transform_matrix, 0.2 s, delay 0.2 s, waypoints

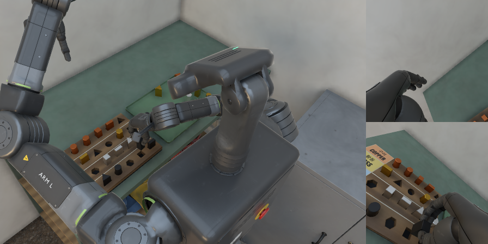R 378 -77 111, 0 0 -100, 100 7 0, 15, tips 15 32 124, 24 62 125, 6 63 125, -10 43 56, -22 42 51. L 565 51 454, 0 0 -100, -100 0 0, 96, tips 15 12 123, 21 -106 124, 4 -106 125, -13 -107 122, -28 -104 102. Base. Camera -172 323 992, 44 -49 -75, -69 -72 7
right matrix: -0.067 0.998 -0.002 0.378 0.998 0.067 0.001 -0.077 0.001 -0.002 -1.000 0.111; gripper: 0.015; thumb: 0.015 0.032 0.124; index: 0.024 0.062 0.125; middle: 0.006 0.063 0.125; ring: -0.010 0.043 0.056; little: -0.022 0.042 0.051
left matrix: -0.001 -1.000 -0.001 0.565 -1.000 0.001 -0.001 0.051 0.001 0.001 -1.000 0.454; gripper: 0.096; thumb: 0.015 0.012 0.123; index: 0.021 -0.106 0.124; middle: 0.004 -0.106 0.125; ring: -0.013 -0.107 0.122; little: -0.028 -0.104 0.102
base: 0.000 0.000 0.000

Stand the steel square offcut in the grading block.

right matrix: -0.081 0.997 -0.001 0.379 0.997 0.081 -0.005 -0.079 -0.004 -0.001 -1.000 0.112; gripper: 0.000; thumb: 0.017 0.050 0.118; index: 0.022 0.052 0.122; middle: 0.006 0.053 0.121; ring: -0.010 0.044 0.055; little: -0.021 0.042 0.051
left matrix: 0.001 -1.000 -0.002 0.565 -1.000 -0.001 0.001 0.051 -0.001 0.002 -1.000 0.454
base: 0.000 0.000 0.001
